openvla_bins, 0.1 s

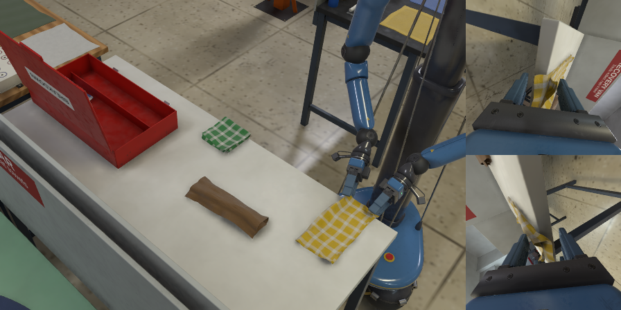R 394 139 1686, -37 89 -26, 29 38 88, 61. L 471 191 1638, -68 72 -10, -28 -38 -88, 60. Base. Camera 1305, 3 -69 -72

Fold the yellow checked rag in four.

126 130 127 128 128 128 165 126 130 126 128 128 128 166 128 128 128
